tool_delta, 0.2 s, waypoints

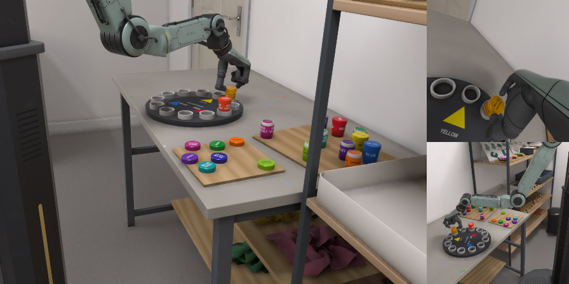R 77 406 1453, 0 100 0, 75 0 66, 32, tips 22 21 131, 22 91 132, 8 54 82, -13 50 72. Base. Camera 1273, 1 39 92, 100 -3 0

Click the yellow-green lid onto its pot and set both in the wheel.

R485490489500500501500t500500500i500500500m500499505r500499506 B500500500
